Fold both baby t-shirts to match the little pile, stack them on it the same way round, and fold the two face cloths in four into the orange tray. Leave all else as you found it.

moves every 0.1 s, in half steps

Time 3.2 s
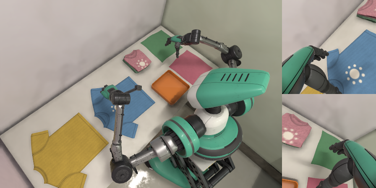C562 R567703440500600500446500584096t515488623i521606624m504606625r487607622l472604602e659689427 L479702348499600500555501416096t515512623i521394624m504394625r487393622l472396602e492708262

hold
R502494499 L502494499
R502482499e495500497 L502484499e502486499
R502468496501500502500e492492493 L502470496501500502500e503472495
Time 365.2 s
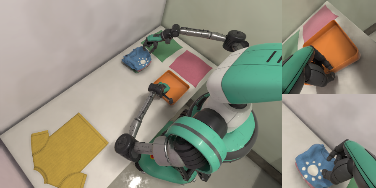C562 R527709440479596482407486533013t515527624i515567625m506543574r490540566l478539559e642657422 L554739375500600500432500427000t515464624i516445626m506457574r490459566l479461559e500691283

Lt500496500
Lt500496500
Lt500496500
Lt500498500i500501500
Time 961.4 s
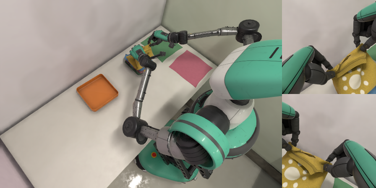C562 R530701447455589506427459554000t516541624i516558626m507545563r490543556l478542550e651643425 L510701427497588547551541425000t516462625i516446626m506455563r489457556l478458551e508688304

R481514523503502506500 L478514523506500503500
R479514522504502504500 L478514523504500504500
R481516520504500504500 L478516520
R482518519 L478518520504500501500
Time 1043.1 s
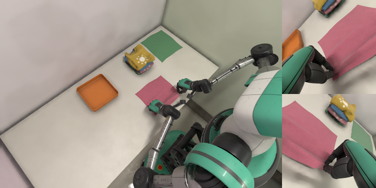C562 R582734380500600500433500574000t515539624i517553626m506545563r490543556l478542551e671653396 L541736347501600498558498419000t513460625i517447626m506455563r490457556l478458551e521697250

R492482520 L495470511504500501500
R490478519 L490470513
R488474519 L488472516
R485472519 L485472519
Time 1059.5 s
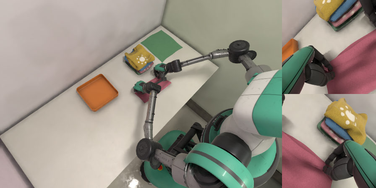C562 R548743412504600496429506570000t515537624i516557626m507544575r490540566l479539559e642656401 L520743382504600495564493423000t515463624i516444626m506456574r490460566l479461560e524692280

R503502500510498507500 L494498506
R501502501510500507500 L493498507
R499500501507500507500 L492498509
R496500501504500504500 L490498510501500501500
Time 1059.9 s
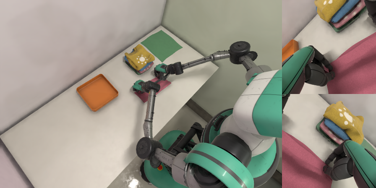C562 R548743413499600501429498570000t515537624i516557626m507544575r490540566l479539559e644657401 L518742383504600495564493423000t515463624i516444626m506456574r490460566l479461560e524691281

R494500503503500503500 L490500510503500503500
R493500507503500503500 L490500510503500503500
R492498509503500503500 L490500510503500503500
R492498509503500503500 L490498510503500503500
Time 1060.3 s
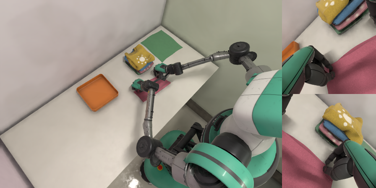C562 R547743414497600503429495570000t515537624i516557626m507544575r490540566l479539559e644658401 L516742386503600497564496423000t515463624i516444626m506456574r490460566l479461560e524691283

R490498510503500503500 L489500509503500503500
R489500512503500503500 L490498510504500501500
R489500512 L492498509504500501500
R489500512501500501500 L493500507503500503500
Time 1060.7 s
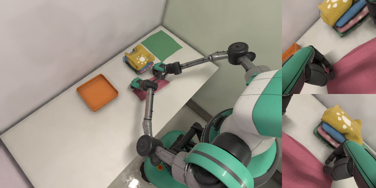C562 R545743416495600505429493570000t515537624i516557626m507544575r490540566l479539559e642659401 L514742388501600499564498423000t515463624i516444626m506456574r490460566l479461560e524690283

R490498510503500503500 L494500506
R493498507 L494500506501500501500
hold
R499500501
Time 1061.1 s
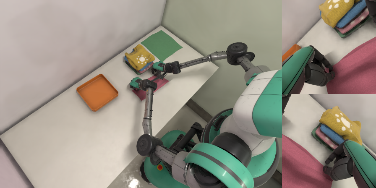C562 R543743418494600506429492570000t515537624i516557626m507544575r490540566l479539559e641659401 L513742389500600500564500423000t515463624i516444626m506456574r490460566l479461560e524690284

hold
hold
R500494500 L500494500
R501486499 L500488500
R501478499 L500480503
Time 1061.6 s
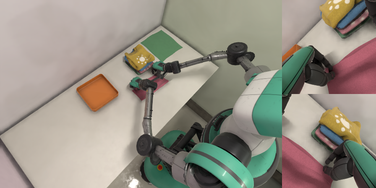C562 R543742418494600506429491570000t515537624i516557626m507544575r490540566l479539559e641659401 L513741389500600500564500423000t515463624i516444626m506456574r490460566l479461560e524690284

R501476499 L500476503e490490502
R500474497 L500474500e490488502
R503472497499500499500 L499474496
R507472496497500497500 L501476493
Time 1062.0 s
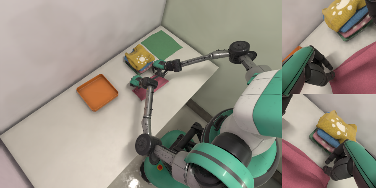C562 R543737417494600506429492570000t515537624i516557626m507544575r490540566l479539559e643656401 L513736389500600500564500423000t515463624i516444626m506456574r490460566l479461560e522688284

R513476496496500496500 L503478489
R517476494496500496500 L505478483
R521478493496500496500 L507480479
R524480492 L505482474
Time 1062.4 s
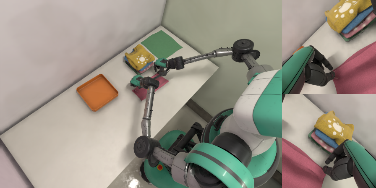C562 R547732416497600503429496570000t515537624i516557626m507544575r490540566l479539559e646653402 L514732386500600500564500423000t515463624i516444626m506456574r490460566l479461560e521688281

R524484492497500497500e520482502 L505484474
R521488493497500497500 L504488479
R517492494 L505494483
hold
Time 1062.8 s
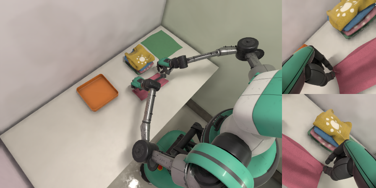C562 R551730415499600502429498570000t515537624i516557626m507544575r490540566l479539559e650651402 L515729381500600500564500423000t515463624i516444626m506456574r490460566l479461560e519689278

L501498496
hold
hold
R503500497499500499500t500497500i500503500 L500502500t500503500i500497500
R504502496t500492501i499509500 L501502499t500509500i499491500
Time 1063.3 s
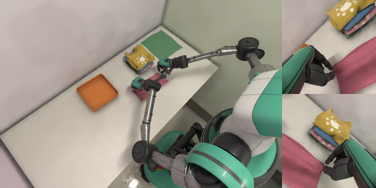C562 R552730415499600501429498570000t515537624i516557626m507544575r490540566l479539559e650651402 L515729381500600500564500423000t515463624i516443626m506456574r490460566l479461560e519690277

R506504494t500490501i499510500 L506504497t500510500i499490500
R506506494500502500500t500493500 L506506497499500499500
R507508493499504499500 L504508496
R508508491 L506508494
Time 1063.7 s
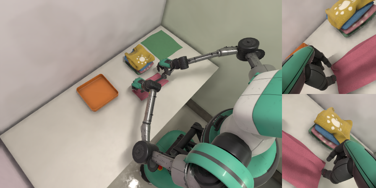C562 R553731414500600501430499571013t515528624i515566626m507544575r490540566l479539559e651651402 L516731380501600499564499423012t515473624i515434625m506456574r490460566l479461560e519690277

R508508491499504499500t500499500 L506510494
R508508491 L507510496
R508510491500502500500 L507508496499500499500
R508510491499502499500 L507508496
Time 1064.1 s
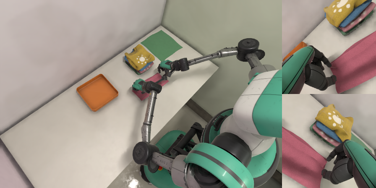C562 R555733412500600500431500572014t515527624i515567626m507544575r490540566l479539559e652652402 L517733379501600499564499423013t515473624i515434626m506456574r490460566l479461560e520691276

R508510491497504500500 L507508496
R508508491 L506510494
R507508493499502499500 L506508494499500499500
R506506494499502499500 L506506494
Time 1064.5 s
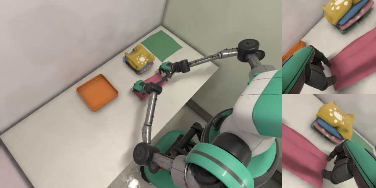C562 R556735410500600499432501574014t515527624i515567626m507544575r490540566l479539559e652653401 L518735378501600498564498423013t515473624i515434626m506456574r490460566l479461560e520692275

R506506494 L506504497
R504504496500502500500 L503504497
hold
hold
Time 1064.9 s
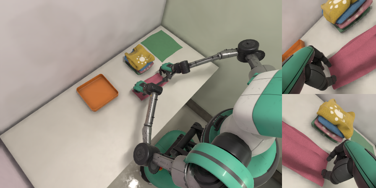C562 R557736409501600499433502575014t515527624i515567626m507544575r490540566l479539559e652653401 L519736378502600498564497423013t515473624i515434626m506456574r490460566l479461560e521692275

hold
R501506499 L501506499
R503512497 L501514499
R503518497 L501518499
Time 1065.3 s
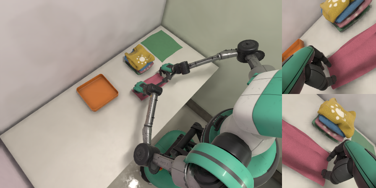C562 R557737409501600499433502575014t515527624i515567626m507544575r490540566l479539559e652654401 L519737378502600498564497423013t515473624i515434626m506456574r490460566l479461560e521692275

R501518499 L501516499
R501516499 L501516499
R501516499503500500500 L501516499
R501516499 L501516499
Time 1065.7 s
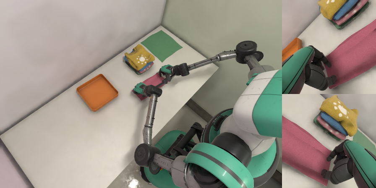C562 R557741409501600499433501575014t515527624i515567626m507544575r490540566l479539559e652655401 L519741377502600498564497423013t515473624i515434626m506456574r490460566l479461560e522693274

R501516499 L501514499
R501510499 L501510499
hold
L500500500
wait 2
R500502500 L500500500
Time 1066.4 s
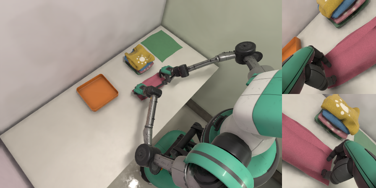C562 R558743409501600500433501575014t515527624i515567626m507544575r490540566l479539559e651657401 L520743377502600498564497423013t515473624i515434626m506456574r490460566l479461560e522694274

R500504500 L500502500
R500504500 L500504500
R500504500 L501506499
R500506500 L501506499
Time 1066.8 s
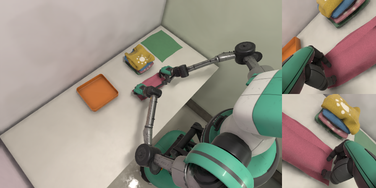C562 R558743409501600500433501575014t515527624i515567626m507544575r490540566l479539559e651657401 L520743377502600498564497423013t515473624i515434625m506456574r490460566l479461560e523694274

R499506499
R500506500
R500508500
hold
hold
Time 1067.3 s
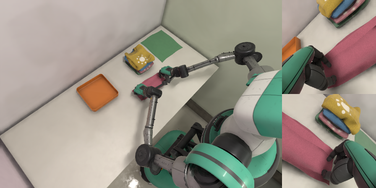C562 R557744409500600500433500575014t515526624i515566625m507544575r490540566l479539559e651657401 L520743377501600498564498423013t515473624i515433625m506456574r490460566l479461560e523694274

R501506499t500506500i500495500 Lt500495500i500505500
hold
R500504500i501494500
Rt501505500i501494500 Lt500496500i501506500
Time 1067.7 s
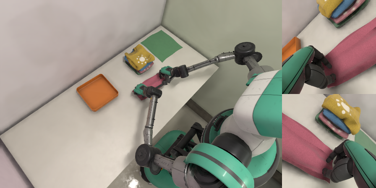C562 R557744409500600500433501575007t515531624i515561626m507544575r490540566l479539559e651657401 L520743377502600499564498423007t515469624i515438626m506456574r490460566l479461560e523694274

Rt501505500i501494500
Rt500505500i500494500 Lt500496500i501505500
Rt500505500i500494500 Lt500496500i501506500
R503506500t500506500i501493500 Lt499496500i500506500
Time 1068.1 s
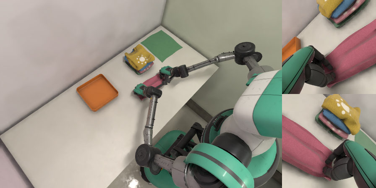C562 R557744409500600500433500575000t515535625i516556627m507544575r490540566l479539559e651657401 L520743377502600499564498423000t516465624i516443626m506456574r490460566l479461560e523694274

R503506500t500507499i501492498 Lt499496500i500506500
Rt500508499 Lt500496500i501507499
Rt500509499i500498499 Lt500496500i501508498
Rt501516495i502487495m500500498r500500499l500500499 Lt500495500
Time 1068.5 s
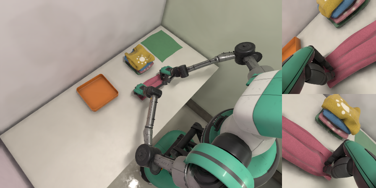C562 R557744409500600500433500574000t514537626i517551625m507544575r490540566l479539559e651657401 L520743377502600498564498423000t515462625i516447626m506456574r490460566l479461560e523694274

R503504500t503528489i505476489m500500497r500500497l500500497 Li501503499
Rt505537482i507467481m500500497l501500497 Lt501487496i503515495m500500499r500500499l500500499
R501506501m500500497r500500497 Lt502476489i505526488m500500497r500500497l500500497
Rm500500497r500500497l501501498 Lt504467483i506534481l501500497
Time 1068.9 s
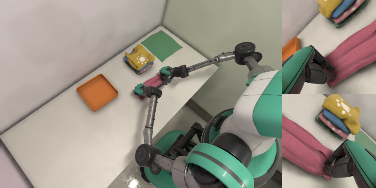C562 R557744408500600500433500574000t514538625i517551625m507544571r490540563l479539556e651657401 L520743377502600498564498423000t515461625i517448626m506456573r490460564l479461558e523694274

Rm500500497l500500498 L499504499m500500497r500500497
Rm500500497r500500497l500500498 Lm500500497r500500497l501499497
Rm500500497r500500497l500500498 Lt504468484m500500497
R501504501m500500497l500501498 L499506499m500500497r500500497
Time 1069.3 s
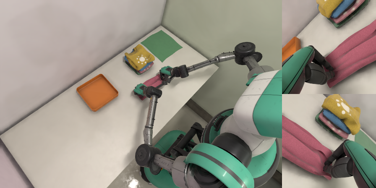C562 R557744408500600500433500575000t514538625i517551625m507544567r491540559l479540554e651657401 L520743377502600498563498423000t515461625i517448626m506456569r490460561l479460555e523694274

Rm500500497r500501497l500501498 Lm500500497r500500497l500500498
Rm500500497l500501498 Lm500500497l500500498
R501506501 Lm500500497r500499497l500500498
Rm500501498r499501499l500501499 L499504499m500500497l500499498
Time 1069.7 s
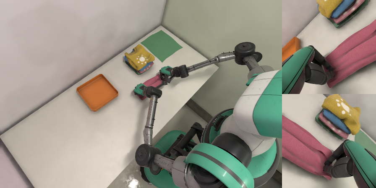C562 R557744408500600500433500575000t514538625i517551625m507544564r491541557l479541552e651657401 L520743377502600498563498423000t515461625i517448626m506456565r490459558l479460552e523694274

hold
Rr499502499 Lm500499498r499499499
R501504501 L499506499l500499499
Lr499499499
Lr500498499
hold
R501506501 Lr500499500
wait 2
R501500501 L499500499
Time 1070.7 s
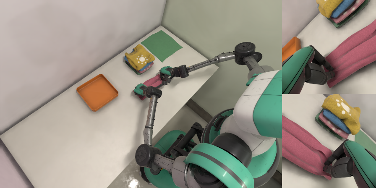C562 R557744408500600500433500575000t514538625i517551625m507545563r490543556l478542551e651657401 L520743377502600498563498423000t515461625i517448626m506455563r490457556l478458551e523694274

R501494501 L499494499
R501486501 L497488500
R500478503500502500500 L497480500
R500474503 L497474500
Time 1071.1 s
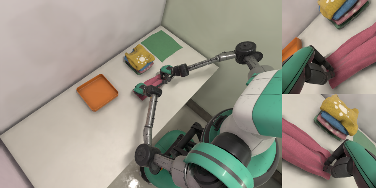C562 R557740409500600500434501575000t514538625i517551626m507545563r490543556l478542551e652656401 L519740377502600498564497423000t515461625i517448626m506455563r490457556l478458551e522694274

R499472501 L496472501
R497472503 L494472503
R497472506 L496474504
R497472506 L496474504
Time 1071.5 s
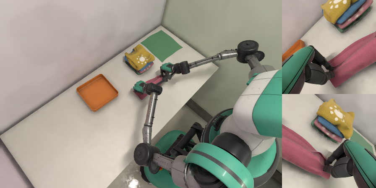C562 R557735410500600500434501575000t514538625i517551626m507545563r490543556l478542551e653654401 L519735378502600498564497423000t515461625i517448626m506455563r490457556l478458551e521692275

R496472504 L496474504501500501500
R494472506501500501500 L494472503503500503500
R496474507503500503500 L493474504503500503500
R495474509 L493474507503500503500
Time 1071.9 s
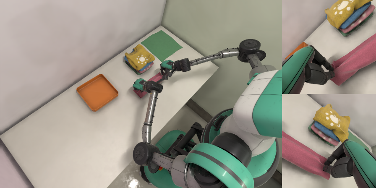C562 R556729411499600501434499575000t514538625i517551626m507545563r490543556l478542551e654653401 L517730379500600500564500423000t514461625i517448626m506455563r490457556l478458551e520691276

R493474510503500503500 L493474510503500503500
R492474511e497486503 L490474510504500504500
R492476511504500501500 L490476510
R490478510 L489478509503500503500
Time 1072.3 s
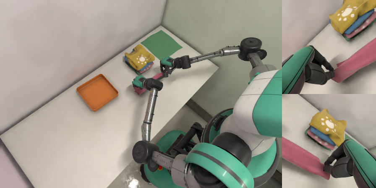C562 R554724413498600503434497575000t514538625i517551626m507545563r490543556l478542551e653650402 L516724381498600502564503423000t514461625i517448626m506455563r490457556l478458551e519690277

R492480509501500501500 L490480510503500503500
R493484510501500501500 L492482509
R495488509501500501500 L493486507501500501500
hold
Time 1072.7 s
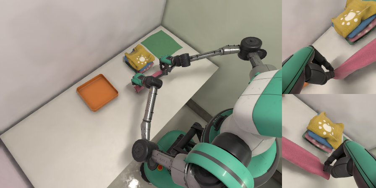C562 R552722415497600503434495575000t514538625i517551626m507545563r490543556l478542551e653650402 L514721383497600503564505423000t514461625i517449626m506455563r490457556l478458551e519689279

R499496501
hold
hold
hold
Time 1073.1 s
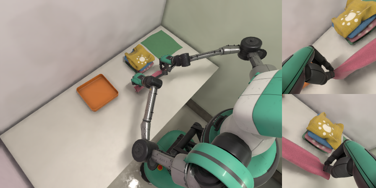C562 R552721415497600504434495575000t514538625i517551626m507545563r490543556l478542551e653649402 L514721383497600503564505423000t514461625i517449626m506455563r490457556l478458551e519689279

hold
hold
hold
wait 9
R497500506503498503500 L496500504503500500500
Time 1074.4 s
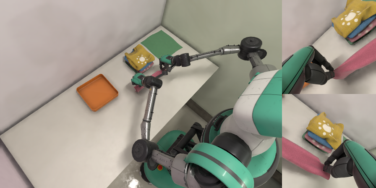C562 R552721415497600504434495575000t514538625i517551626m507545563r490543556l478542551e653650402 L514721383497600503564505423000t514461625i517449626m506455563r490457556l478458551e519689279

R492500511504498504500 L492500511506502503500
R488502516507496504500 L488502516507504504500
R485502516507494504500 L486502517507506507500
R486504514507494507500 L488504516509506505500e493494496
